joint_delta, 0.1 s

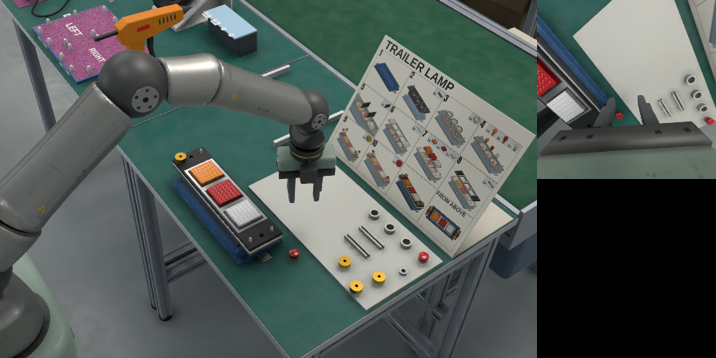R joints 2 47 -4 78 3 55 -67, 661 -48 98, 0 0 -100, 87 -50 0, 40. Torso joints 515. Base. Camera 37 -775 1089, 42 57 -70, 81 -59 1

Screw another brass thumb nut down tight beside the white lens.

R500499500501500500500500 B500446501
